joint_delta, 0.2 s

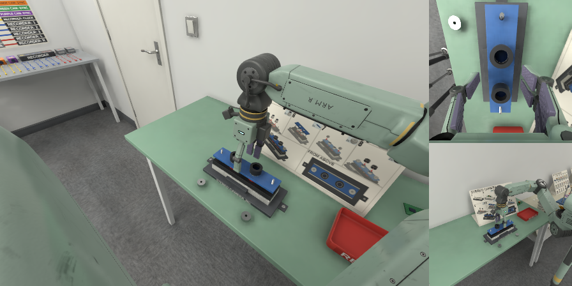R joints 31 112 -73 115 -63 95 1, 564 216 105, 0 -1 -100, 100 -3 0, 72. Torso joints 588. Base. Camera 222 54 477, 59 49 -64, 63 -77 0

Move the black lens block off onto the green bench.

R501478464529465469510500 B500500500
